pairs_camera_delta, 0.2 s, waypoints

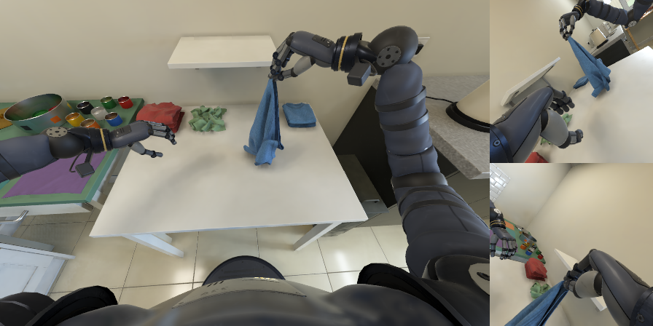R 77 -226 416, -55 19 81, -65 -71 -27, 0, tips 16 40 125, 21 50 126, 5 48 126, -12 47 122, -28 49 110. L -255 -50 524, 41 30 86, -72 68 11, 46, tips 15 -16 124, 21 -78 125, 4 -77 125, -13 -78 122, -28 -80 109. Base. Camera 561, 0 -60 -80

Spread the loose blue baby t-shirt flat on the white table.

R: position x=+6 y=-19 z=-10 rotation rx=+0.5 ry=-0.8 rz=+0.6 grip=+1 thumb thumb_x=+4 thumb_y=+39 thumb_z=-22 index index_x=-3 index_y=-24 index_z=-12 middle middle_x=+0 middle_y=-11 middle_z=-7 ring ring_x=+0 ring_y=+1 ring_z=+0 little little_x=+0 little_y=+1 little_z=+0 | L: position x=+0 y=+0 z=+0 grip=-1 thumb thumb_x=+0 thumb_y=+0 thumb_z=+0 index index_x=+0 index_y=+0 index_z=+0 middle middle_x=+0 middle_y=+0 middle_z=+0 ring ring_x=+0 ring_y=+0 ring_z=+0 little little_x=+0 little_y=+0 little_z=+0 | base forward=+0 left=+0 turn_left=+0.0
